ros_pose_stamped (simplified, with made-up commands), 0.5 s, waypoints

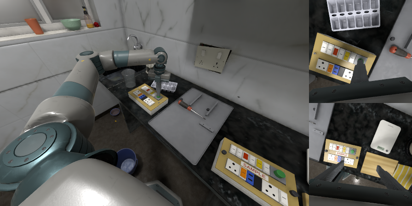R 440 -383 1090, 0 0 -100, 0 -100 0, 128. L 603 326 924, -1 0 -100, 30 -95 0, 0. Base. Camera 123 44 1391, 59 39 -71, 55 -84 0
right_pose: {position: {x: 0.4399, y: -0.3827, z: 1.0898}, orientation: {x: 1.000, y: 0.000, z: -0.001, w: 0.000}}
right_gripper: {position: 0.1280}
left_pose: {position: {x: 0.6025, y: 0.3265, z: 0.9242}, orientation: {x: -0.988, y: -0.153, z: 0.003, w: 0.001}}
left_gripper: {position: 0.0000}
base: {forward: 0.0000, left: 0.0000, turn_left: 0.000}

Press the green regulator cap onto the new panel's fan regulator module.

right_pose: {position: {x: 0.4389, y: -0.3836, z: 1.0899}, orientation: {x: 1.000, y: 0.000, z: -0.001, w: 0.000}}
left_pose: {position: {x: 0.6013, y: 0.3253, z: 0.8961}, orientation: {x: -0.988, y: -0.153, z: 0.002, w: 0.001}}
left_gripper: {position: 0.0004}
base: {forward: 0.0000, left: 0.0001, turn_left: 0.000}
